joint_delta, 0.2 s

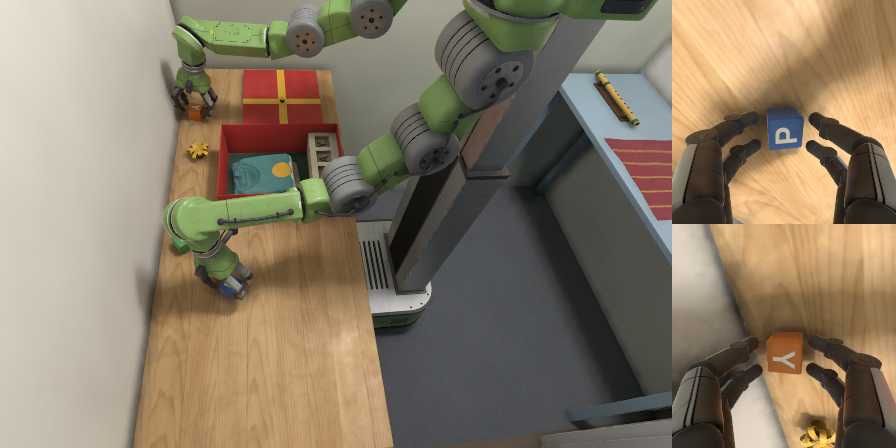R joints 10 28 23 35 152 92 -25, 653 -301 38, 16 -4 -99, -96 22 -17, 53, tips 18 -35 147, 18 34 147, -18 34 146, -18 -34 146. L joints 10 16 23 56 127 128 91, 528 309 38, -15 10 -98, -84 52 17, 54, tips 18 35 147, 18 -35 146, -18 -35 146, -18 35 146. Torso joints 779. Base. Camera 398 689 894, -14 -52 -84, -99 11 10

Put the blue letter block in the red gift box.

R499500495500503491504499t500500499i500500500m500500500r500500500 L500499495501506491507501t500500500i500500500m500500500r500500500 B500500500
